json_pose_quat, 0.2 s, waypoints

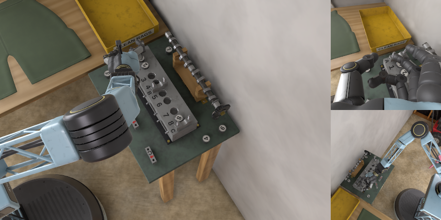R 722 260 993, 34 73 -59, 91 -42 1, 40, tips 0 -32 176, 30 60 178, 0 31 179, -30 -25 119. Base. Camera 457 -497 2252, 20 34 -92, 85 -53 -1
{"arm": {"position": [0.722, 0.260, 0.993], "rotation": [0.241, -0.749, -0.484, -0.384], "gripper": 0.040, "thumb": [0.000, -0.032, 0.176], "index": [0.030, 0.060, 0.178], "middle": [0.000, 0.031, 0.179], "ring": [-0.030, -0.025, 0.119]}, "base": [0.000, 0.000, 0.000]}

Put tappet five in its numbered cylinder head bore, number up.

{"arm": {"position": [0.710, 0.265, 0.989], "rotation": [0.228, -0.767, -0.449, -0.397], "thumb": [0.000, -0.033, 0.176], "index": [0.030, 0.061, 0.178]}}
